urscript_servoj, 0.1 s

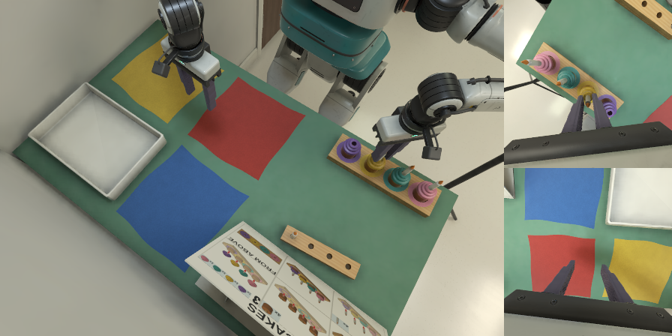R joints 98 27 -89 92 -83 95 -115, 476 -105 915, 0 0 -100, 0 -100 0, 64. L joints 73 89 -68 137 94 -94 98, 292 341 873, 0 0 -100, 77 -64 0, 21. Torso joints 283. Base. Camera 749 289 1590, -28 -23 -93, -64 77 0
servoj([1.7138, 0.4779, -1.5564, 1.6057, -1.4440, 1.6500, -2.0082]) # right
rq_move(128) # right
servoj([1.2810, 1.5452, -1.1797, 2.3867, 1.6382, -1.6461, 1.7159]) # left
rq_move(214) # left
set_torso([0.283])
set_base([0.000, 0.000, 0.0000])

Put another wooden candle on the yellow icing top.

rq_move(195) # left
